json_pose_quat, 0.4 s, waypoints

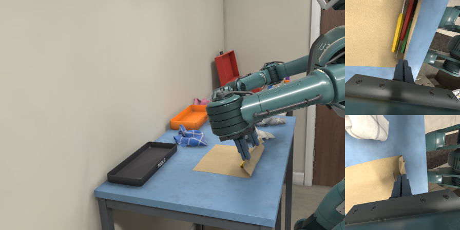R 331 -76 46, -35 2 -94, -94 0 35, 2. L 337 73 55, -33 1 -94, -94 1 33, 2. Base. Camera 142 1076 499, 39 -88 -28, -92 -39 -7
{"right": {"position": [0.331, -0.076, 0.046], "rotation": [0.118, 0.695, -0.697, -0.130], "gripper": 0.002}, "left": {"position": [0.337, 0.073, 0.055], "rotation": [0.117, 0.693, -0.701, -0.120], "gripper": 0.002}, "base": [0.000, 0.000, 0.000]}

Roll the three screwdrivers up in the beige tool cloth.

{"right": {"position": [0.349, -0.077, 0.037], "rotation": [0.181, 0.684, -0.681, -0.190], "gripper": 0.000}, "left": {"position": [0.355, 0.073, 0.042], "rotation": [0.180, 0.679, -0.687, -0.185], "gripper": 0.005}}
